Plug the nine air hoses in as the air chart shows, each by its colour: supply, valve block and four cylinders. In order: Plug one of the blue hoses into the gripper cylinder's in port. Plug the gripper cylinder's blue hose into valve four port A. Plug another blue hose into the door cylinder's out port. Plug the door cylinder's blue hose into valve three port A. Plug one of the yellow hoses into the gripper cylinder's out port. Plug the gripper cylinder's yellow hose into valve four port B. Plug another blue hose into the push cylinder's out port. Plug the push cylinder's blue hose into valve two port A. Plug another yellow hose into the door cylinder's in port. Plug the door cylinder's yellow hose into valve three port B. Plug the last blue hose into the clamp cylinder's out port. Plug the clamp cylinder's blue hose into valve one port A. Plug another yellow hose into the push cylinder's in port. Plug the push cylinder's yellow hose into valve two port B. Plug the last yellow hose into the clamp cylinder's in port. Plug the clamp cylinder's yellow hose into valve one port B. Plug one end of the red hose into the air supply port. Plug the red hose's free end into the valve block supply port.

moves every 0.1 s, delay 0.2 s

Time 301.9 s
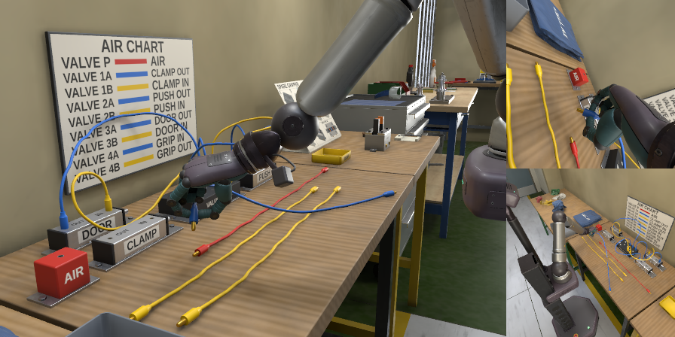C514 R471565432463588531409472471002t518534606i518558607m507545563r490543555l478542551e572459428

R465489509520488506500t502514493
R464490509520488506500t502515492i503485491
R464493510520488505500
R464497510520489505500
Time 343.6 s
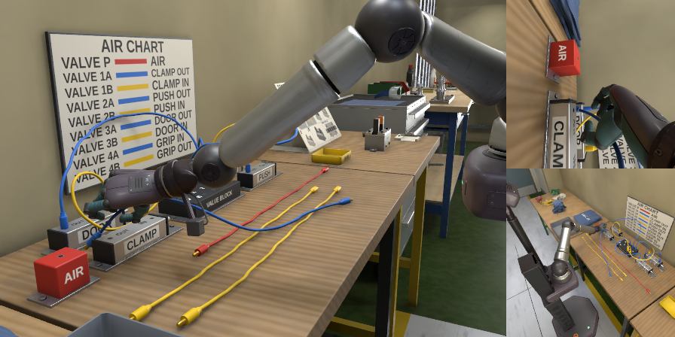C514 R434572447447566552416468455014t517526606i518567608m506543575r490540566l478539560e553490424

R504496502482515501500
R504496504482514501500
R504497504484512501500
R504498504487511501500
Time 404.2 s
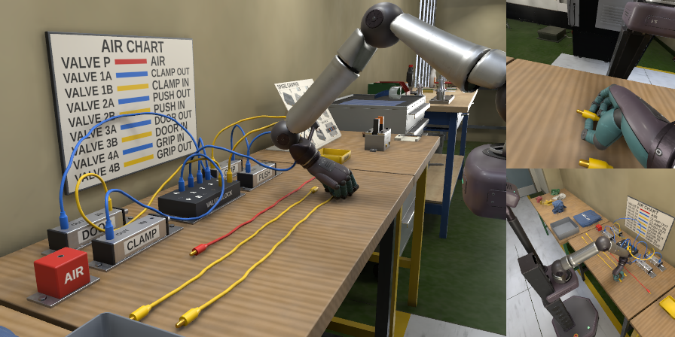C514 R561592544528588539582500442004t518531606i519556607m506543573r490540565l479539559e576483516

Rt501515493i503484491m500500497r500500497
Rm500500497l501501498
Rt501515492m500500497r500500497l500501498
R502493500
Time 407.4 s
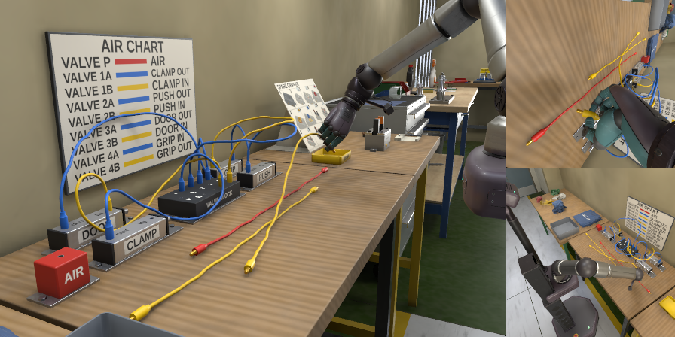C514 R553565578452573548466535413003t518534606i519557609m507545562r490543555l478542551e637468526

R485501507500514519500e542546513
R485501507500514520500i504483488e537548512
R484501506500514520500e534551510
R474502507500514519500e519554513
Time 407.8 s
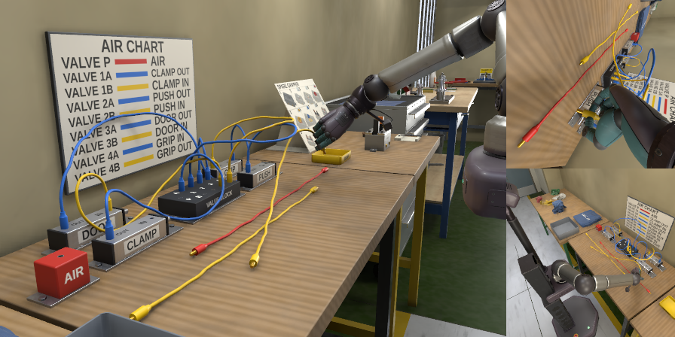C514 R548566582446562557445524420003t518534606i519557608m507545562r490543555l478542551e652481531

R459504510500513517500e499555517
R444506511500512516500e481557520
R437507510500512516500t501516491i504482489
R438508508500509513500
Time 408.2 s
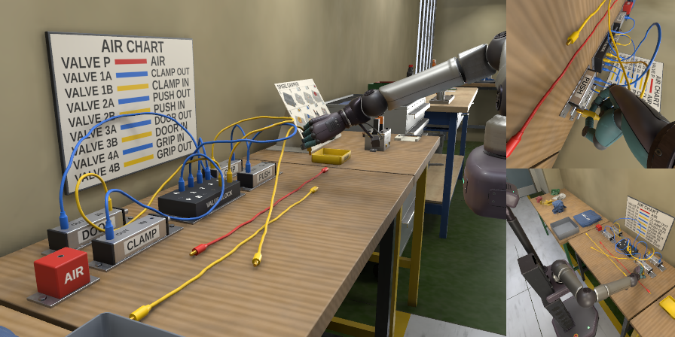C514 R537566586444550566428510431003t518534606i518557608m507545562r490543555l478542551e659499536

R443507507
R453506505
R464505503
R478503502
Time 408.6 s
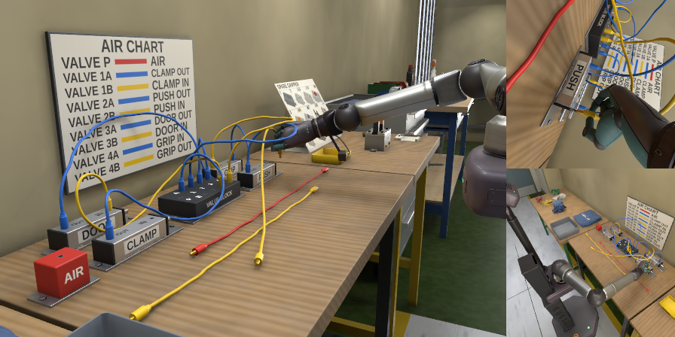C514 R516569590444543571421499438002t517534606i518557609m507545562r490543555l478542551e647516542

Rt502512494i503485492
Rt501507497i502490495
hold
R500499498t501508496i502489494
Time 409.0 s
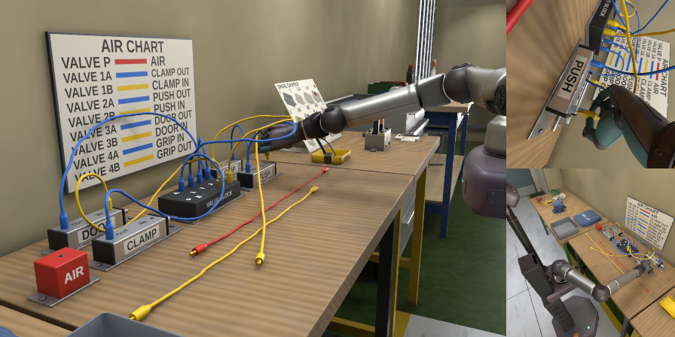C514 R508570591444543571421500438003t517534606i518557609m507545562r490543555l478542551e637518543

hold
hold
hold
R500499498
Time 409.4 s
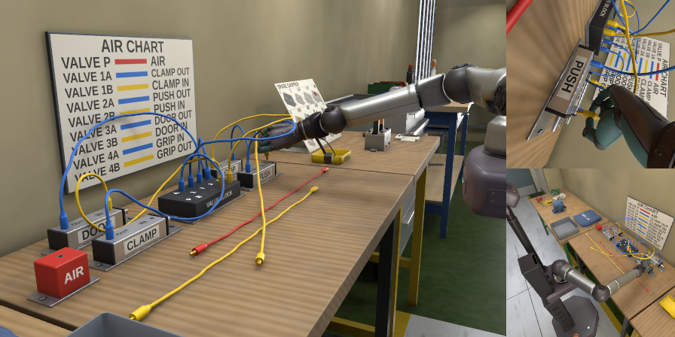C514 R508570591444543571421500438003t517533607i518557609m507545562r490543555l478542551e637518543

hold
hold
hold
hold
hold
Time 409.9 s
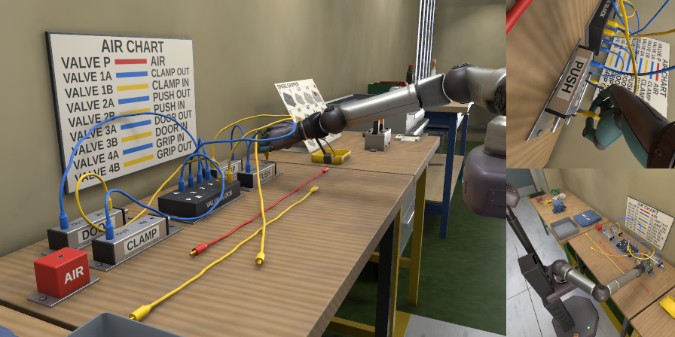C514 R508570591444543571421500438003t517533607i518557610m507545562r490543555l478542551e637518543

hold
hold
hold
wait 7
R500500499499501501500
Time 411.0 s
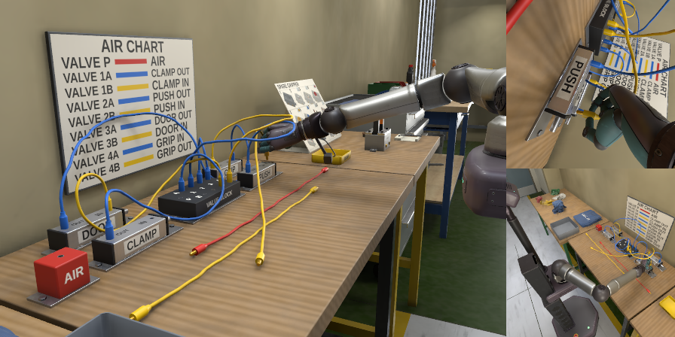C514 R508570591444543571421500438003t517533607i518557610m507545562r490543555l478542551e637518543

R500502499496501503500
R499504499493500505500
R500504499494500504500
R500504499
R500503499499500501500
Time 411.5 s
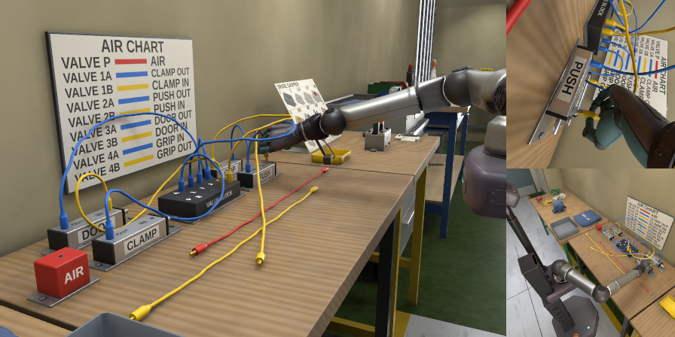C514 R508571591443544570421495439003t517533607i518557610m507545562r490543555l478542551e638521543

R500503499
R500502498
R500502498
hold
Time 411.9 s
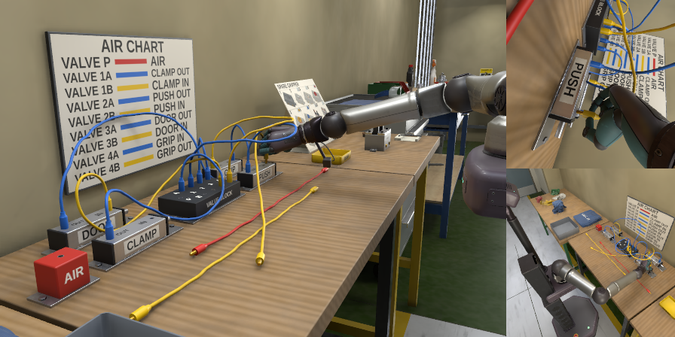C514 R508573591442545568421491439003t517533607i518557610m507545562r490543555l478542551e638525543

R500502499
R500503499
R500504499
R500505499t502509495i503488493
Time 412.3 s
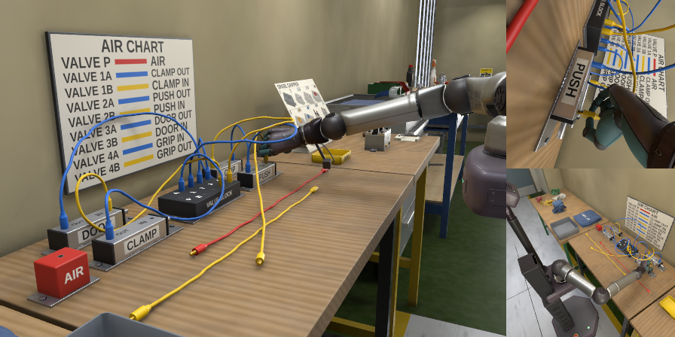C514 R508574591442545568421491439003t517533607i518557610m507545562r490543555l478542551e638526543

R501506499t502511495i503486492
R501499499t502513493i501484490
Rt503514493i499484490
hold
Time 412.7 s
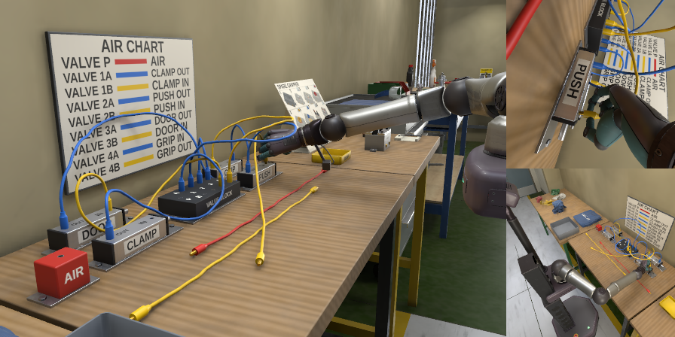C514 R507575590442545568421491439002t516534606i523557609m507545562r489543556l478542551e637527543

hold
hold
hold
Rt504512494i503486492
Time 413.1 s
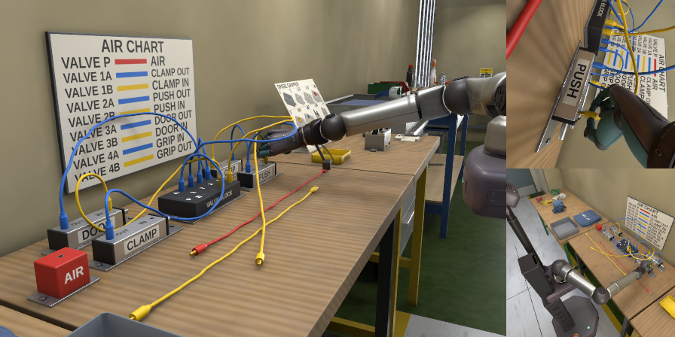C514 R508574591442545568421491439002t515534606i519556609m507545562r489543556l478542551e638526543

Rt503508496i502489494
hold
hold
hold
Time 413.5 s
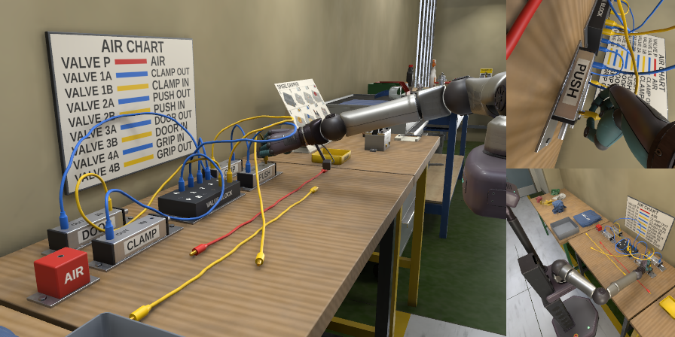C514 R508574591442545568421491439002t515534606i518556609m507545562r489543556l478542551e638526543

R501496500
R501494500
R501492500
R501492499
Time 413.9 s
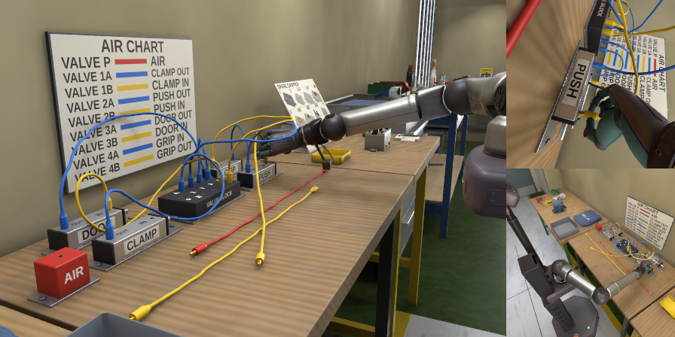C514 R508574590442545568421491439003t516534607i520557610m507545562r489543556l478542551e638526543

R501494499
hold
hold
hold
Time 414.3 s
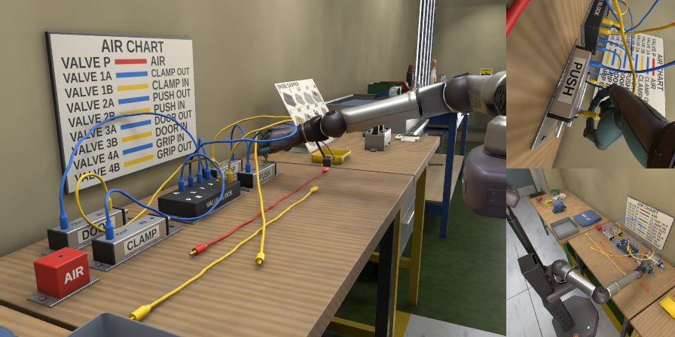C514 R508572591442545568421491439003t516533607i520557610m507545562r489543556l478542551e638524543

hold
hold
hold
hold
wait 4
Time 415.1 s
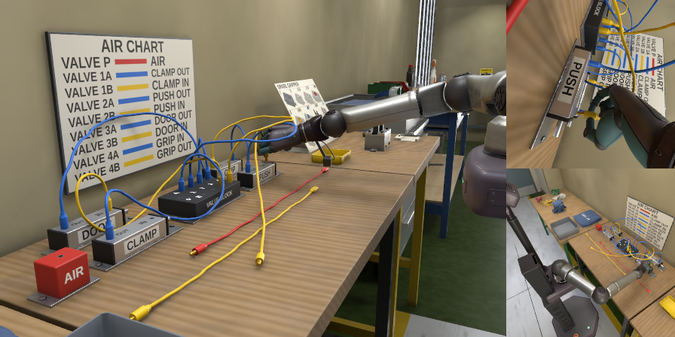C514 R508572591442545568421491439003t516533607i520557610m507545562r489543556l478542551e638524543

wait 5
R502500497499500501500
R503501496498500501500
R503502496
R502503497
